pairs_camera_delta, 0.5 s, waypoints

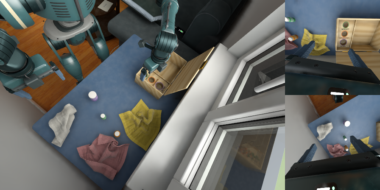R -343 -33 464, -17 32 93, 75 -57 33, 110. L 43 -111 639, -17 32 93, 75 -58 33, 110. Base. Camera 1576, 17 -32 -93

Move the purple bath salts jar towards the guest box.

R: position x=+0 y=+0 z=+0 | L: position x=-16 y=+4 z=+2 rotation rx=-0.5 ry=+1.0 rz=+2.8 grip=-6
